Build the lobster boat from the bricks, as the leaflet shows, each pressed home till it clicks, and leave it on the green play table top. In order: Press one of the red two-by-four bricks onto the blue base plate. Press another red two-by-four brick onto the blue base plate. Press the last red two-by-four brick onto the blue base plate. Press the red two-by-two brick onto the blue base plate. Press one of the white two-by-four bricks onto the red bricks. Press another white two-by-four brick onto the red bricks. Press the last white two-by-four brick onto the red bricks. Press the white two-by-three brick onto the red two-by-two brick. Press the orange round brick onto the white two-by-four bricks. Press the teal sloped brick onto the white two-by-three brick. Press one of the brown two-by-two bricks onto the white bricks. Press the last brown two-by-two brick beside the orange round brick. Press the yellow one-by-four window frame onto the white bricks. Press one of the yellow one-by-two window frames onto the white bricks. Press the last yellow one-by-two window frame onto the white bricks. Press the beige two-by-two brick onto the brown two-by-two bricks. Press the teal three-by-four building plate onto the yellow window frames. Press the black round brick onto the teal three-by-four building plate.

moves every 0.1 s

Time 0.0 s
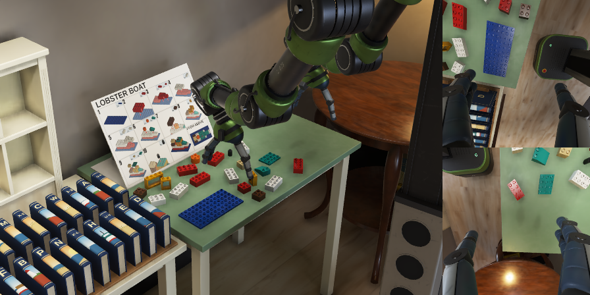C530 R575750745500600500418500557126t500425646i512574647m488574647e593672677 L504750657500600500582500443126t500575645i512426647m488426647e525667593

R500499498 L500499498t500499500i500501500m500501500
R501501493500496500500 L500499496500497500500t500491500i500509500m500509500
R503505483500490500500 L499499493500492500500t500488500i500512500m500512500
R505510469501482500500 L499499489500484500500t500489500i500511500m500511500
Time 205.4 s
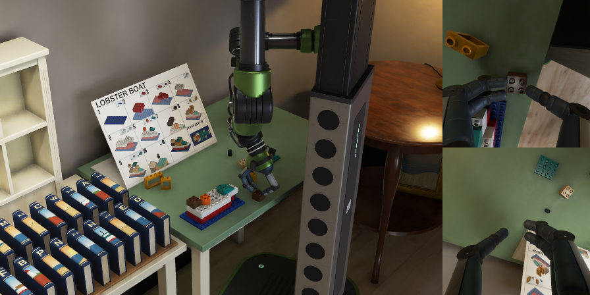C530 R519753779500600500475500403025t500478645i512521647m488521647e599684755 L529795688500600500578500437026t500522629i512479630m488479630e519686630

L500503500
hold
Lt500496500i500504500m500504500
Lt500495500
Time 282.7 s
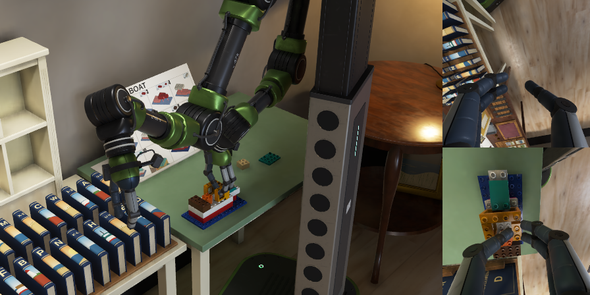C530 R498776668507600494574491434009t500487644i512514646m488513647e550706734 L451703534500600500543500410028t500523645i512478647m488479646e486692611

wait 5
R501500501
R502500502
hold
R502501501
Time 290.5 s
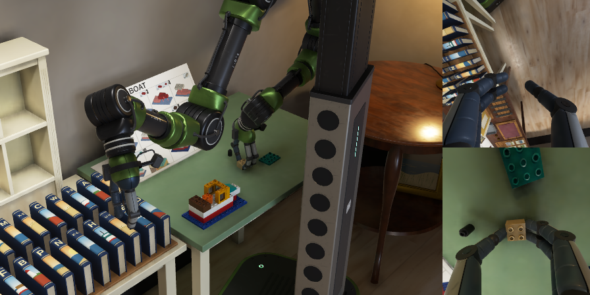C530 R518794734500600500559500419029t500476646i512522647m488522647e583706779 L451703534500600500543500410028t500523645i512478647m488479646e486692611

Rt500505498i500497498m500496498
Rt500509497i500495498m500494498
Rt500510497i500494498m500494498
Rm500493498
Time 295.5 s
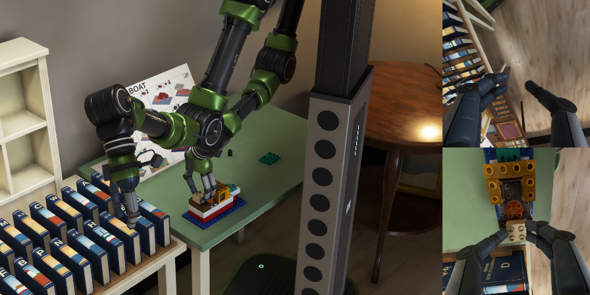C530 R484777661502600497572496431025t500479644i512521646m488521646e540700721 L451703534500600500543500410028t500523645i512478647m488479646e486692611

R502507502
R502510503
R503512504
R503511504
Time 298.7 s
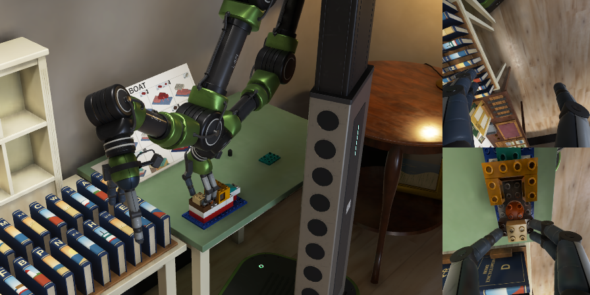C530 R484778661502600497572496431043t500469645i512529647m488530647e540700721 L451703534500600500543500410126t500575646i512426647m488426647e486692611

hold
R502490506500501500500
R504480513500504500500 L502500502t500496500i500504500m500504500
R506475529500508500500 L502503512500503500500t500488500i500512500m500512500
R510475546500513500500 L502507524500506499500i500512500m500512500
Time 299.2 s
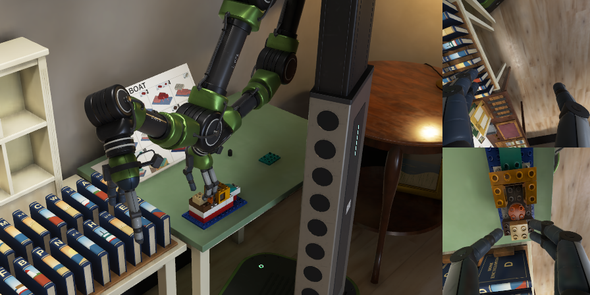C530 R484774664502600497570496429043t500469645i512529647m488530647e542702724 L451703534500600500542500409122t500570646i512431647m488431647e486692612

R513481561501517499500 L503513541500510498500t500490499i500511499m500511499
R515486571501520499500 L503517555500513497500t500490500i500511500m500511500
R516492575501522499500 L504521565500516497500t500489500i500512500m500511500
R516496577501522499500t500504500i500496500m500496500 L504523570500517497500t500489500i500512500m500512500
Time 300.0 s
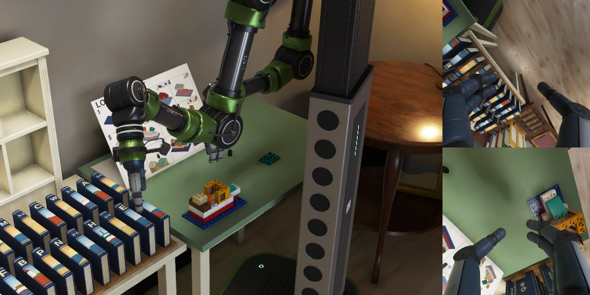C530 R492769707502600496534495406033t500474645i512524647m488524647e559710753 L453715571507600498512497401063t500542642i512463639m488462640e499707640

R519503576501522499500t500501500i500499500m500499500 L506522573501518494500t500488487i500504493m500509490
R519504576501522499500t500507498i500494498m500494498 L506522573501518494500t500496494i500503497m500503496
R520504576501522499500t500502500i500498500m500498500 L506522573501518493500t500497497i500502499m500502499
R520504575502522499500t500507498i500494499m500494499 L507522573502518493500t500497498i500503498m500502499
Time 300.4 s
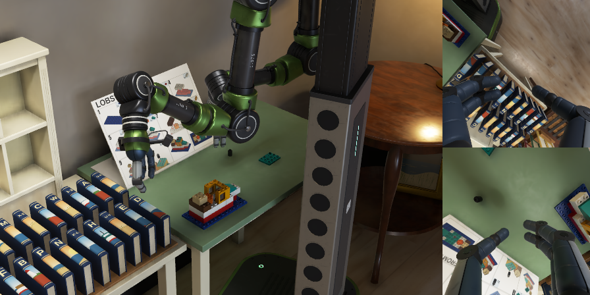C530 R498770730503600495511495401022t500480644i512519646m488519646e570710762 L454722593513599496492497400045t500532630i512469631m488470631e511710654

R521504575502523499500t500512495i500490497m500490497 L508522573502519493500t500499499i500501499m500501500
R522503575503524499500t500498501i500501501m500501501 L510522572502519493500t500499500i500501500
R522503575503525498500 L511523572503520493500
R522502575504525498500 L513523571503520493500
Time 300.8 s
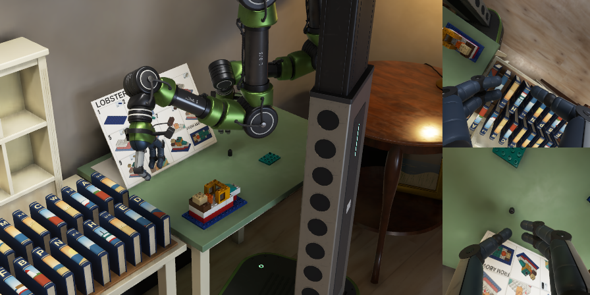C530 R503771754503600496486496401018t500482644i512517646m488517646e582709763 L456729616520598494472500404042t500530629i512471631m488471631e525710660

R522502575504525498500 L515524571504521493500
R523502575504525499500 L518524570504522494500
R523502574504525499500i500501500m500501500 L521525569505522494500
R523502574504525499500 L524525568506523495500
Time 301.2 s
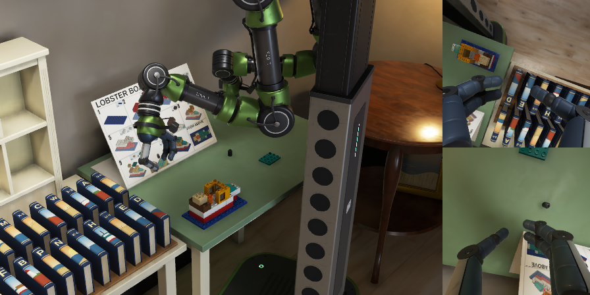C530 R510772777504600497460499408024t500479645i512520647m488520647e586708757 L461737637525596492451505413042t500530629i512471631m488471631e537708658

R524502574504525499500 L526526567506524496500
R524501575503525500500 L529526566507524497500
R524501575503525500500 L531526565507525497500
R524501575503524500500 L534527564508525498500
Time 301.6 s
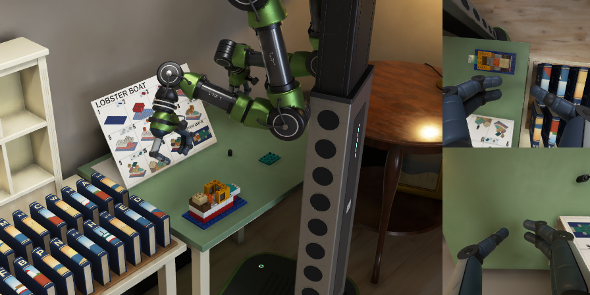C530 R517773800504600498437501422024t500479645i512520647m488520647e581709750 L469745658527596490431512429042t500530629i512471631m488471631e546706648

R525501575503524500500 L536527563508526499500
R525501575503523500500 L538527562509526499500
R526500576503523500500 L541527560509527500500
R526499576502522501500 L543527559509527501500
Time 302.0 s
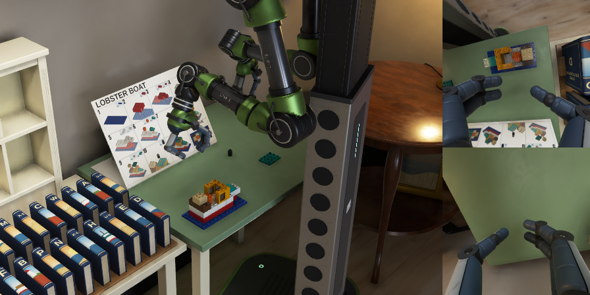C530 R524773822503600499420502441024t500479645i512520647m488520647e570710752 L480753677524596490414517452042t500530629i512471631m488471631e544703633

R526499576502522501500 L545528557509527502500
R526499575502521501500 L546528556509528502500
R526499573502521501500 L548527555509528502500
R525499569501520501500 L549527554508528503500
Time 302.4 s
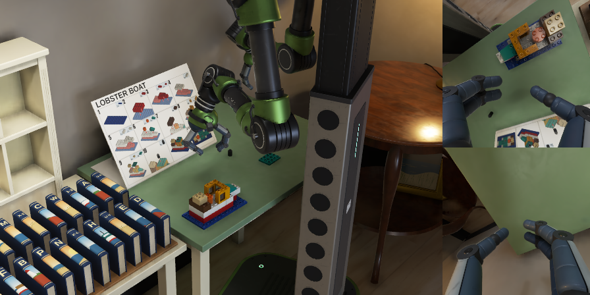C530 R532773845501600500408501461024t500479645i512520647m488520647e560710765 L493761694519598491403517481042t500530629i512471631m488471631e531703623

R522498559501517501500 L551527554508527503500
R518498547501514501500 L552527553507527503500
R512498530 L552526553507527503500
R507498516 L553525552507527503500
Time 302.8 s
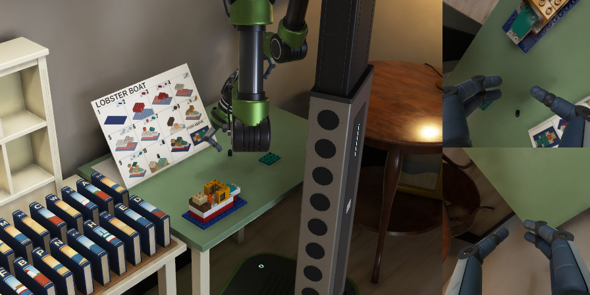C530 R538773861500600500403500476024t500479645i512520647m488520647e555708778 L508770711512599493401513511042t500530629i512471631m488471631e517705627

R503498506500502500500 L553525551507527504500
L554525551506526504500
R501499500 L553526551506525504500
L553526551505525503500
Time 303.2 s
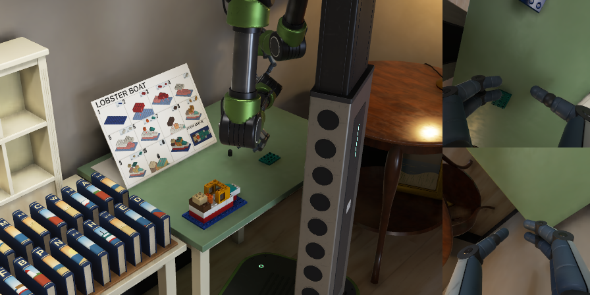C530 R538773863500600500402500478024t500479645i512520647m488520647e554707780 L523778727505600496408507538042t500530629i512471631m488471631e512709640

L551527549504524503500
L547527546504522503500
L539526537503518503500
L528524527503513502500
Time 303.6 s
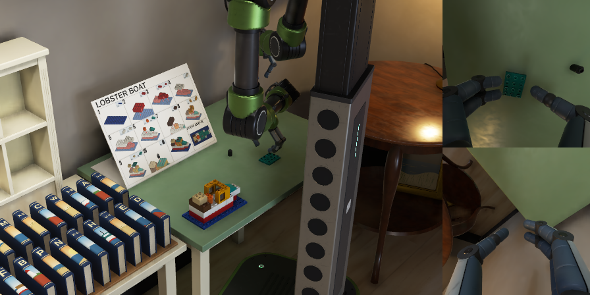C530 R538773863500600500402500478024t500479645i512520647m488520647e554707780 L537786741501600498420501559042t500530629i512471631m488471631e516710655

L518517515
hold
hold
hold
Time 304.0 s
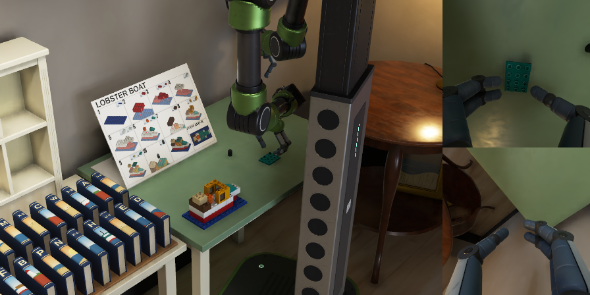C530 R538773863500600500402500478024t500479645i512520647m488520647e554707780 L541790745500600500424500564042t500530629i512471631m488471631e518710660

hold
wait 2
R500499498 L500500499
R499499497 L499500498
hold
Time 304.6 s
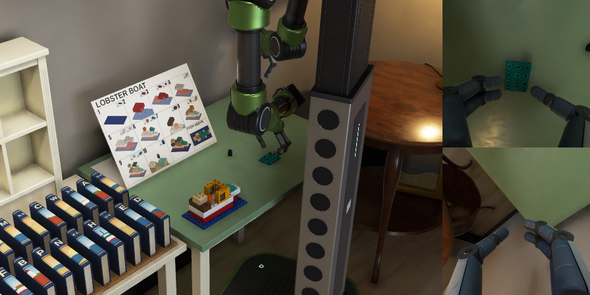C530 R538773863500600500402500478024t500479645i512520647m488520647e554707780 L541791745500600500424500564042t500530629i512471631m488471631e518710660

hold
L500500499
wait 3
L500501499
hold
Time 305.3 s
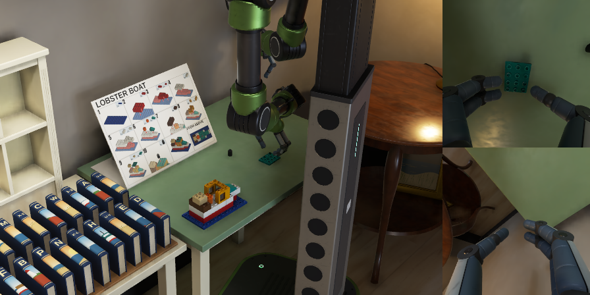C530 R538773863500600500402500478024t500479645i512520647m488520647e554707780 L541791745500600500424500564042t500530629i512471631m488471631e518710659

hold
hold
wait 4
L501505499500501500500
L502511500
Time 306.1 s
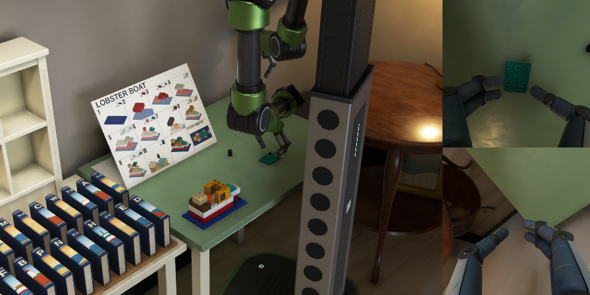C530 R538773863500600500402500478024t500479645i512520647m488520647e554707780 L541791745500600500424500565042t500530629i512471631m488471631e518710659

L502516500
L501517500
L501515499
L500511499
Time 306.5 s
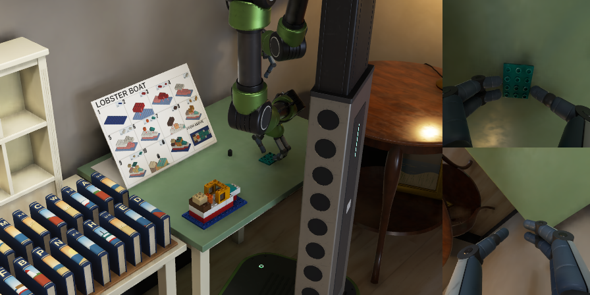C530 R538773863500600500402500478024t500479645i512520647m488520647e554707780 L542796746500600500424500565042t500530629i512471631m488471631e519710661

hold
L500503499
hold
Lt500496500i500504500m500504500
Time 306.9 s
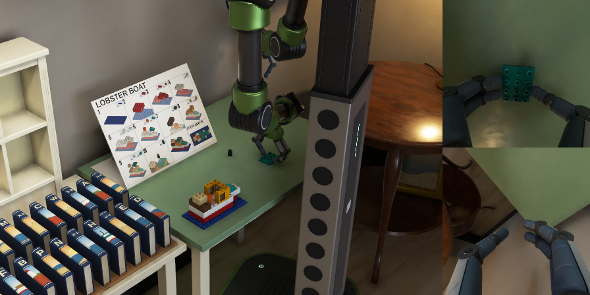C530 R538773863500600500402500478024t500479645i512520647m488520647e554707780 L541798746500600500424500565042t500530629i512471631m488471631e520710662

Lt500495500i500505500m500505500
Lt500495500i500505500m500505500
Lt500495500i500505500m500505500
Lt500499500i500501500m500505500
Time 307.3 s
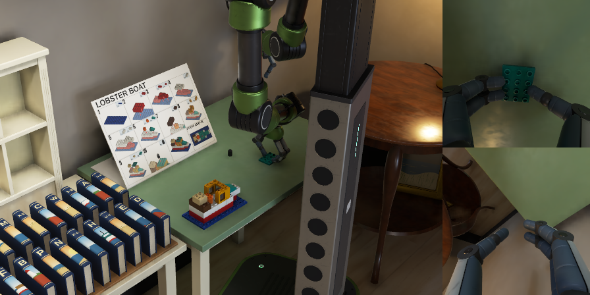C530 R538773863500600500402500478024t500479645i512520647m488520647e554707780 L542798746500600500424500565033t500526630i512476631m488476631e520710662

Lt500498499m500501499
Lt500496498i500503499m500502499
Lt500493497i500504498m500503498
Lt500493497m500504498
Lm500505498
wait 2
L500497499
L500494499
L500489499
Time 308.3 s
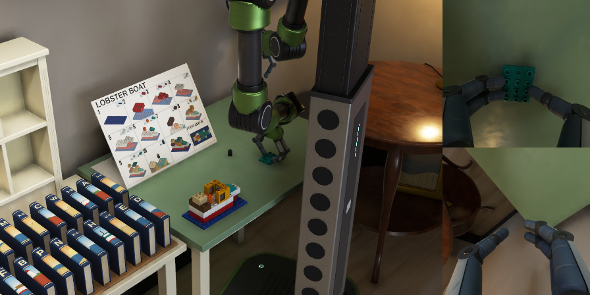C530 R538773863500600500402500478024t500479645i512520647m488520647e554707780 L541797746500600500424500565033t500526630i512476630m488476631e520710662

L500485498
L499479496500499500500
L497473493500496500500
L490470484500490500500
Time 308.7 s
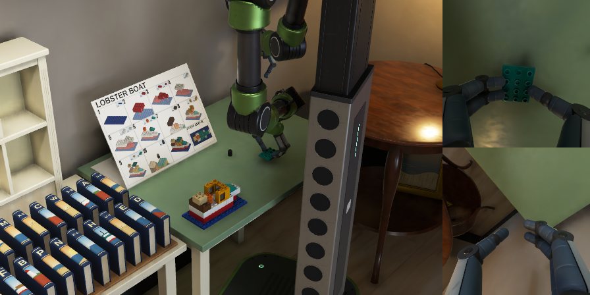C530 R538773863500600500402500478024t500479645i512520647m488520647e554707780 L541792745500600500423500564033t500526630i512476630m488476631e518710659

L483470473500484500500
L473475459500476500500
L467479450500470500500
L462481443499466500500
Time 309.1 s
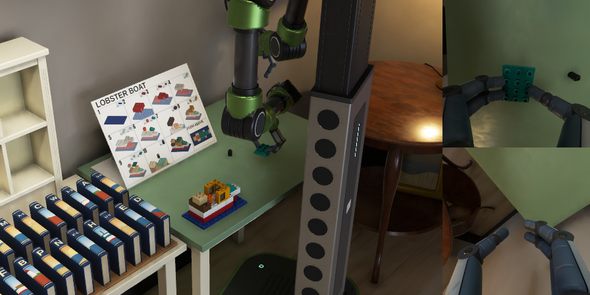C530 R538773863500600500402500478024t500479645i512520647m488520647e554707780 L534784735501600500412500547033t500526630i512476630m488476631e514710650

L460482441499465499500
L460482439499464499500
L460483438499464499500
L460484438499464500500
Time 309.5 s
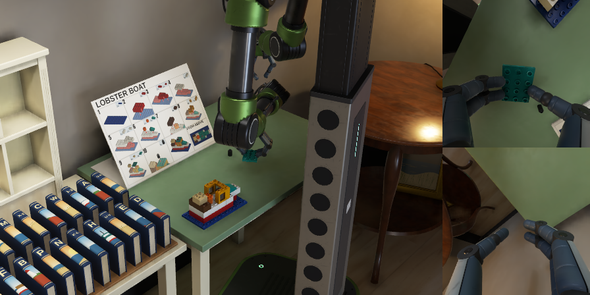C530 R538773863500600500402500478024t500479645i512520647m488520647e554707780 L522778717502600501401502511033t500526630i512476630m488476631e509707635

L461484437498464500500
L462485437498464501500
L463485437498464501500
L464487437499463501500
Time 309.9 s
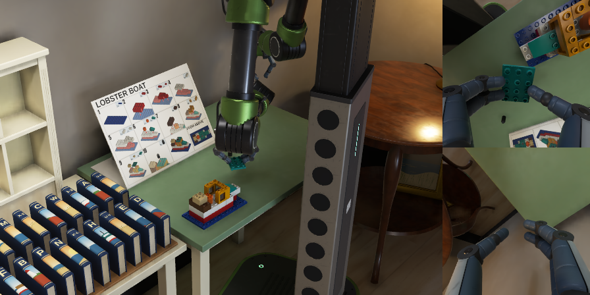C530 R538773863500600500402500478024t500479645i512520647m488520647e554707780 L510773698502600500404502472033t500526630i512476630m488476631e510702619

L466488439499464502500
L470492443500466502500
L475497450500470502500
L482505461500477502500
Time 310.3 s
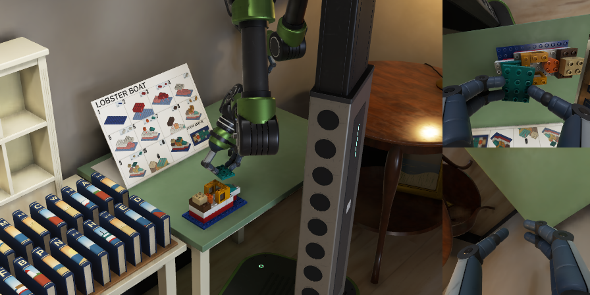C530 R538773863500600500402500478024t500479645i512520647m488520647e554707780 L500771680501600501420501440033t500526630i512476630m488476631e524695607

L488511472499483502500
L493511484
L496508492
hold
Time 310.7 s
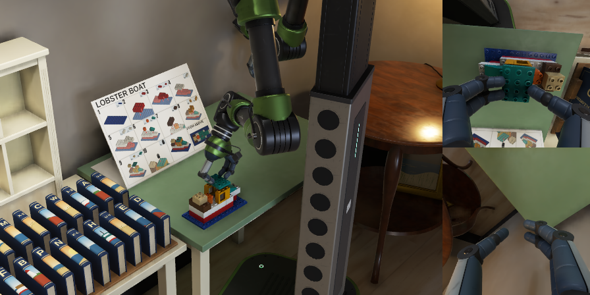C530 R538773863500600500402500478024t500479645i512520647m488520647e554707780 L497773673500600500430500429033t500526630i512476630m488476631e533694606

hold
hold
hold
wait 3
L501502501501500499500
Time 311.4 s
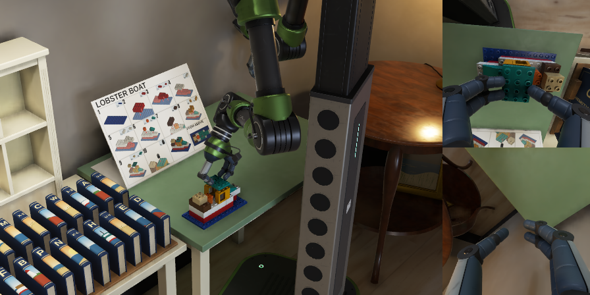C530 R538773863500600500402500478024t500479645i512520647m488520647e554707780 L496774673500600500430499428033t500526630i512476630m488476631e533694606

L500504502501499498500
L500505502
L500504502
hold
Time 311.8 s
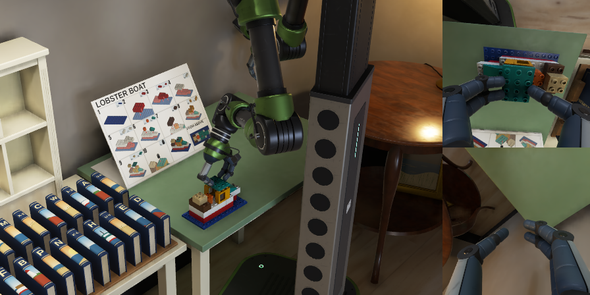C530 R538773863500600500402500478024t500479645i512520647m488520647e554707780 L496775674501600500431501428033t500526630i512476630m488476631e534694608

L501501500
hold
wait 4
L500500499
L500500499499500501500
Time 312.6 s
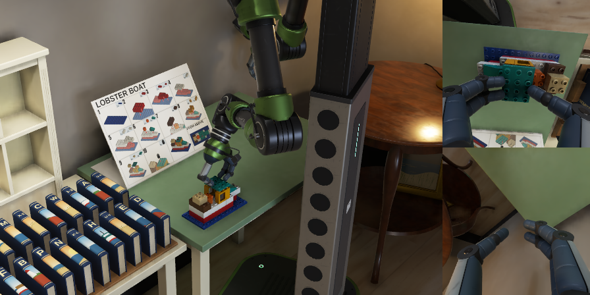C530 R538773863500600500402500478024t500479645i512520647m488520647e554707780 L496776674501600500431501428033t500526630i512476630m488476631e534695608

L500501499
L500502499
L501504499
L501505499
